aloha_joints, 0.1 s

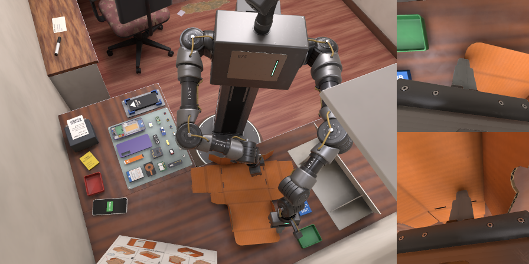R joints 71 3 -96 91 -63 -13 73, 423 78 14, -6 34 -94, -99 -15 1, 0. L joints 93 4 -127 55 -53 9 -23, 706 151 78, 27 4 -96, 16 -99 0, 0. Torso joints 786. Base. Camera 936 -208 1352, -46 0 -89, -7 100 3
[1.629, 0.066, -2.220, 0.962, -0.933, 0.149, -0.394, 0.00, 1.245, 0.051, -1.677, 1.580, -1.098, -0.232, 1.275, 0.00, 0.786, 0.000, 0.000, 0.000]

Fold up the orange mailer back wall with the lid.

[1.626, 0.061, -2.224, 0.945, -0.931, 0.161, -0.403, 0.00, 1.234, 0.047, -1.688, 1.554, -1.084, -0.236, 1.251, 0.00, 0.786, 0.000, 0.000, 0.000]
